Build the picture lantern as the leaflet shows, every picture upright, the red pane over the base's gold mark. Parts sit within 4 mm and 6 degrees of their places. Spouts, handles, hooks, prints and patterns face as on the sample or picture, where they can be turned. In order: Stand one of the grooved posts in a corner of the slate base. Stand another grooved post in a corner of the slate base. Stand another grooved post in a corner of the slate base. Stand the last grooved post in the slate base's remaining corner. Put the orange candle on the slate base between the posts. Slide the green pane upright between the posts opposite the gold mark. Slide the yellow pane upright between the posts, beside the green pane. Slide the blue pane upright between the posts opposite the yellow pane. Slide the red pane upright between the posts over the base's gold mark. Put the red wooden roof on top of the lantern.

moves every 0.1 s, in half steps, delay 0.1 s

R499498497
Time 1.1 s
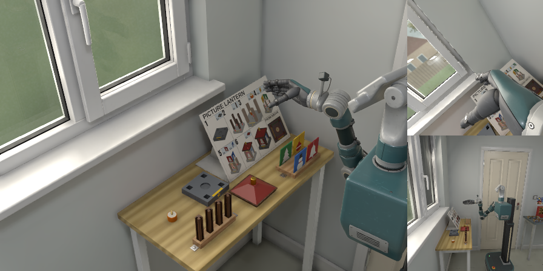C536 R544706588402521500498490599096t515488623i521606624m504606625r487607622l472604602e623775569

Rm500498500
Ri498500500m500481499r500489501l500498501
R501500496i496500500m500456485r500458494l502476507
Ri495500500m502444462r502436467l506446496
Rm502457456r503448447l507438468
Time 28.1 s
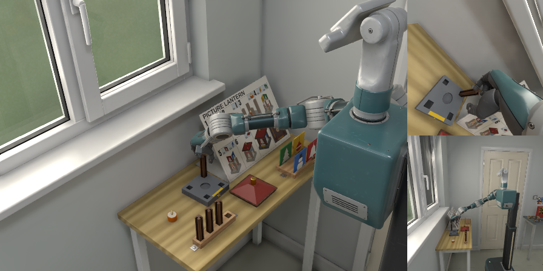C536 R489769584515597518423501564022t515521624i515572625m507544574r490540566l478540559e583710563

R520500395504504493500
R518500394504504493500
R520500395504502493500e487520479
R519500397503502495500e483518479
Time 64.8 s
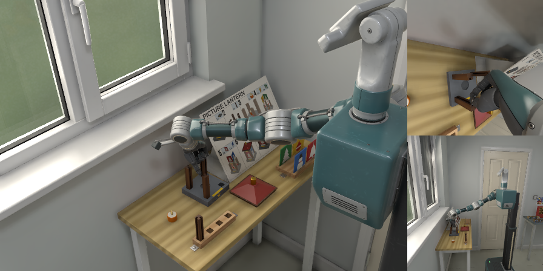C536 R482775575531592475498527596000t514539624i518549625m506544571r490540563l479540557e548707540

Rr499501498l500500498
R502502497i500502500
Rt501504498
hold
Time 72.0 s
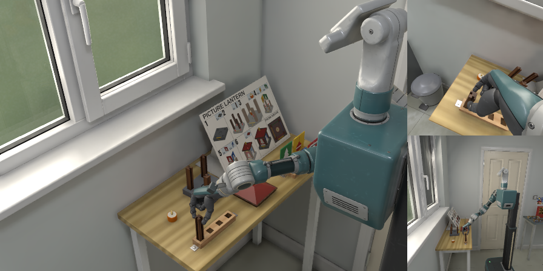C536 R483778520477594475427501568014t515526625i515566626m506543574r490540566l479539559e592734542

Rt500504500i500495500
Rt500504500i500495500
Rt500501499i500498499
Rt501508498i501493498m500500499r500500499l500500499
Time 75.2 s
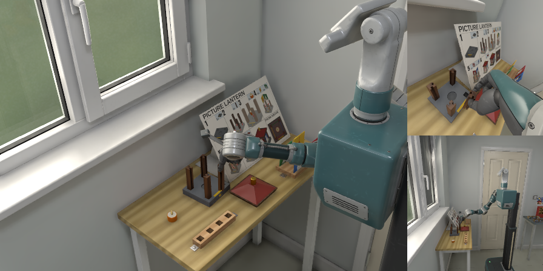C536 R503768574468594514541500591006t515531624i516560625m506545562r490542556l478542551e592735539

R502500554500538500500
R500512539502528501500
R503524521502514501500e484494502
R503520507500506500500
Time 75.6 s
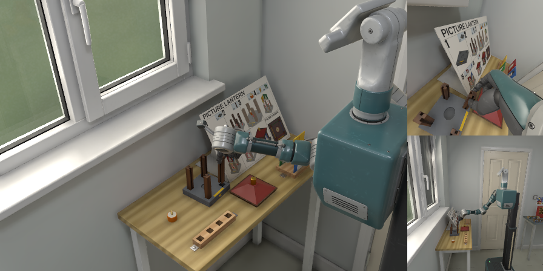C536 R504770585472594520560501580006t515531624i516560625m506545562r490542556l478542551e584734539

hold
Rt502511497
hold
hold
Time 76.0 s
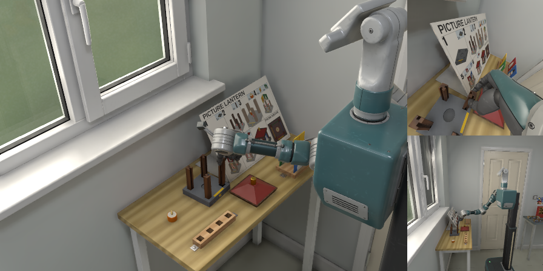C536 R504771586472594520562501579006t515531624i516560625m506545562r490542556l478542551e583733539

R499502494503504499500
R498508492503508499500
R498514492501508498500
R501514496
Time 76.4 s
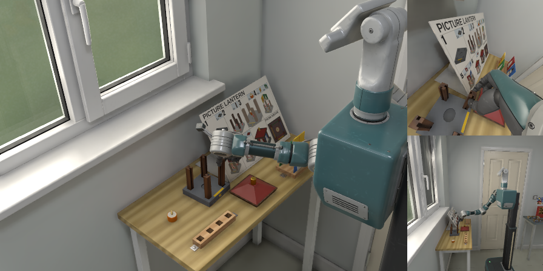C536 R504773585473594522564500577006t516531624i516560625m506545562r490542556l478542551e582733538

R501510498
hold
hold
hold
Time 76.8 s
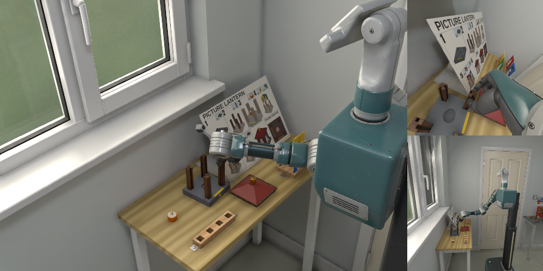C536 R504773585474594523565499576006t516532624i516561625m506545562r490542556l478542551e581733538

hold
R501500496
R501494496
R499490497
R501486498502500501500
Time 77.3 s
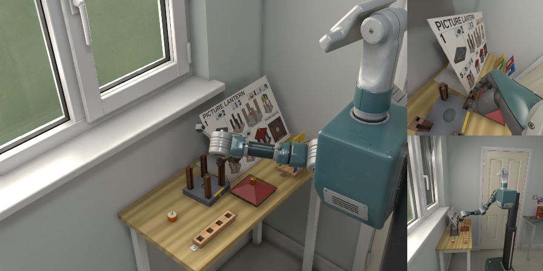C536 R504773585474594523565500576006t516532624i516561625m506545562r490542556l478542551e581733538

R501488498
hold
hold
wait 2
R501502496501496498500
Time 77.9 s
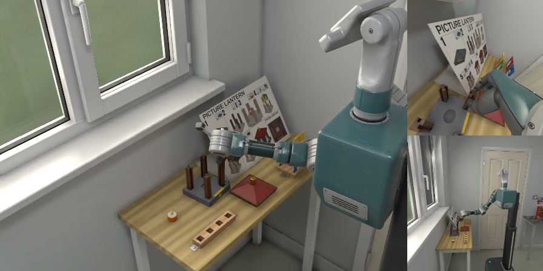C536 R504771585474594523565499576006t516532624i516561625m506545562r490542556l478542551e581733538

R502504497504494498500
R504508498504494498500
R502510497501494498500
R502512497
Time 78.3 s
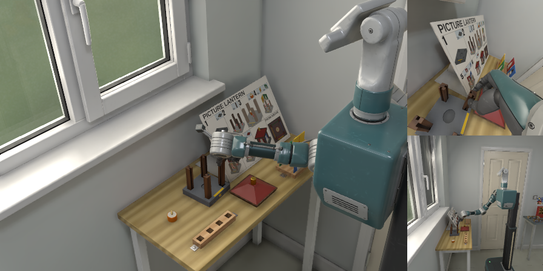C536 R504772585474594524563497578006t516532624i516561625m506545562r490542556l478542551e582734538

R502510497
R501506498
hold
hold
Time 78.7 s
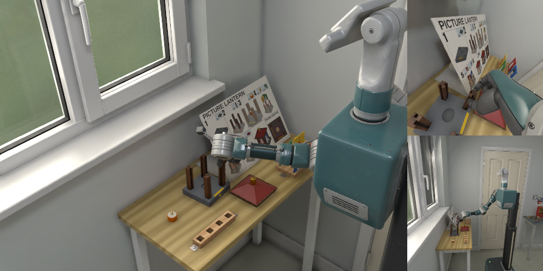C536 R504774585474594524561497579006t516532624i516560625m506545562r490542556l478542551e583734538

R499504497
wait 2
R499502497t500505499i500495499
R499498497t499500500i500499500
Rt500499500i500501500
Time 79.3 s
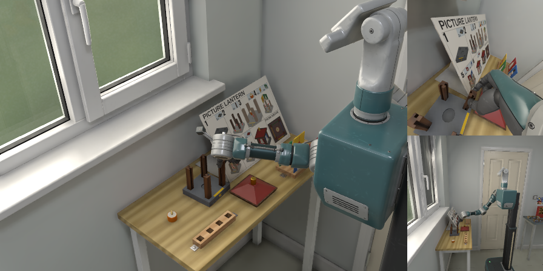C536 R504774585474594523561497579007t516531624i516561626m506545562r490542556l478542551e583734538

Rt500498500i500501500
Rt500498500i500502500
R501496498t500497500i500503500
R501482498t500495500i500506500m500499504r500500503l500499503
R501468498t499497500i499505500r500499504
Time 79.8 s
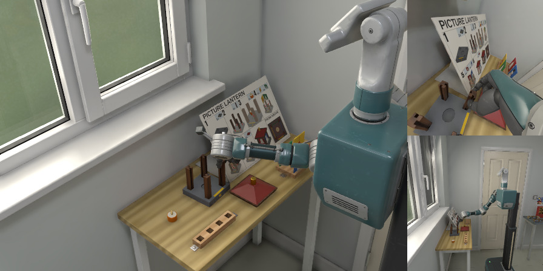C536 R504774585474594523561497579011t516528624i516564626m506545563r490542556l478542551e583734538

R499462497t499498500m500500506r500497504l501498506
R501468496m500500506r500498505e498492513
R499480497m500501504r500500504l500500503
R501492498m500500502r500500504l500500502
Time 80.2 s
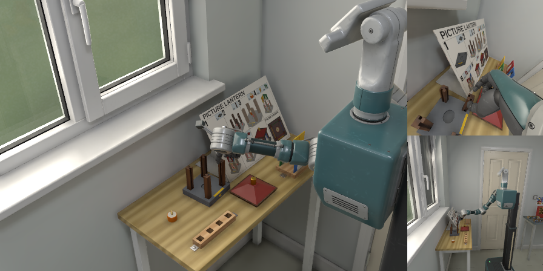C536 R504768585474594523561498579016t515526624i515569626m506544569r490540561l479540556e583733539

Rm500500502l500500502
Rm500500502r500500502
R499498497t500503500i500495499m500499504
R498498499493500493500t500505500i500493499
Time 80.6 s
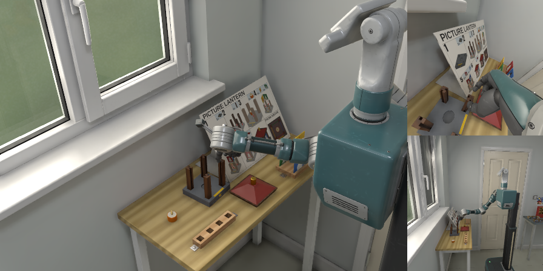C536 R504767585474594523561497579015t515526624i515568626m507544573r490540565l478540559e583732540

R497498501487500487500i500494500
R496498502484498484500t500504500i500496500
R496498502485498487500t500504500i500496500
R498496499491500492500t500504500i501495500
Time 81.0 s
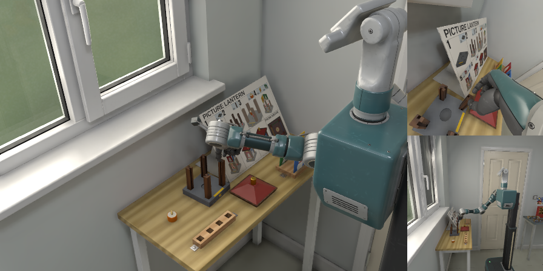C536 R504767586483598513560500580006t515531624i515561625m507543575r490540566l478540559e578730541

Rt500504500i501495500
Rt500504500i501495500
R501500498500500500500t500504500i500495500
Rt500504500i500495500
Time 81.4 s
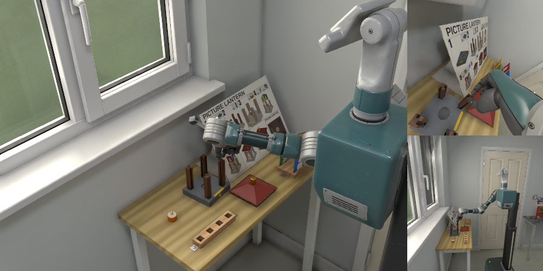C536 R504767586485598512561500579000t515536624i516555626m507543575r490540566l478540559e577729541

Rt500504500i501495500
R499498497t500504500i501497500
Rt499505500
Rt500503499i500495499m500500499
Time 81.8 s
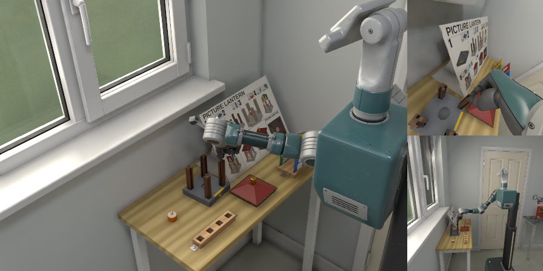C536 R504767586485598512561500579000t515540625i517552626m507543575r490540566l478540559e576729541

Rt500509497i501490497m500500498r500500499l501500499
Rt501504498i501493498m500500497r500500497l500500497
R499504497m500500497
R499510497m500500497r500500497
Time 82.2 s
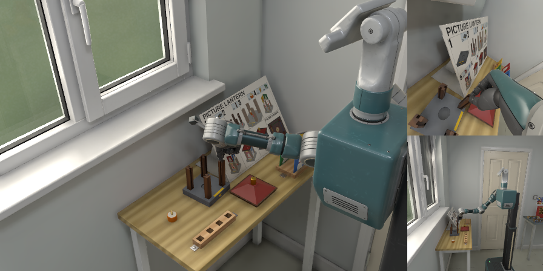C536 R504767586485598512561500579000t515540624i517550625m507543572r491540563l478540557e576729541

R499516494m500500497r499501498l500500498
R499518494i500496499
R500520493t500505498i501495498m500500498r500501499
R503530492t500508498i501494498l501500500
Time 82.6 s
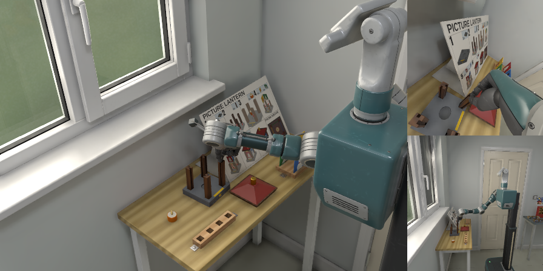C536 R503769586485598513561499579000t515539625i517549625m507543569r490541561l478540555e576729541

R502538494i500497499m500500501l501500501
R503546495t500511498i500496499r500499501
R503548495497500498500t500510498i500499500
R502542494t500507498i500501500m500500502r500499502l500500501
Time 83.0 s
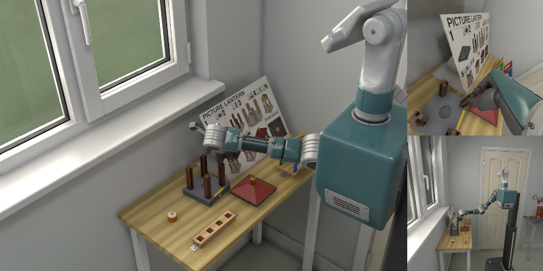C536 R503772585484598513561499579000t515538625i517548625m507543570r490541562l479540556e576730539

R501538491t500504499i500503501m500500503r500500502l500500502
R503538492r500500503l500500503
Rt500505499m500500502
R502536494m500500502
